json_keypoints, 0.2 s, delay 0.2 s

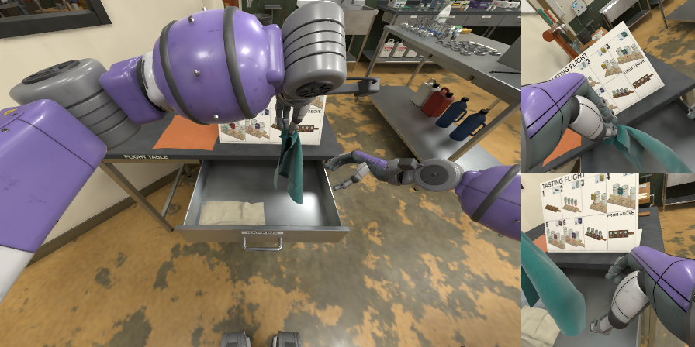R 488 -220 927, 0 71 -71, 100 0 0, 70, tips 15 4 125, 21 89 126, 4 89 125, -13 90 121. L 509 -74 1088, 14 0 -99, -99 1 -14, 0, tips 15 -36 125, 22 -49 125, 3 -47 126, -12 -47 122. Base. Head 0 50. Camera 155 0 1331, 64 0 -77, 0 -100 0
{"right": {"points": [487.8, -304.8, 1011.8, 443.1, -219.8, 927.0, 533.0, -220.0, 927.0], "thumb": [14.9, 4.2, 124.7], "index": [21.5, 89.0, 125.9], "middle": [4.2, 89.2, 125.2], "ring": [-12.7, 89.8, 121.2]}, "left": {"points": [492.2, -73.6, 1207.1, 498.7, -73.6, 1086.8, 518.6, -73.8, 1089.6], "thumb": [14.7, -35.8, 125.1], "index": [21.9, -48.9, 125.2], "middle": [3.4, -47.4, 126.3], "ring": [-12.4, -47.1, 121.8]}, "base": [0.0, 0.0, 0.000], "head": [-0.001, 0.871]}

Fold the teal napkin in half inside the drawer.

{"right": {"points": [487.8, -304.8, 1011.9, 443.1, -219.8, 927.1, 533.0, -220.0, 927.1], "thumb": [14.9, 4.3, 124.7], "index": [21.5, 89.2, 125.9], "middle": [4.2, 89.4, 125.2]}, "left": {"points": [491.9, -73.6, 1206.8, 498.4, -73.6, 1086.6, 518.2, -73.7, 1089.3], "thumb": [15.7, -49.8, 120.6], "index": [20.5, -41.2, 122.3], "middle": [4.1, -43.0, 124.1], "ring": [-12.4, -47.8, 121.8]}}
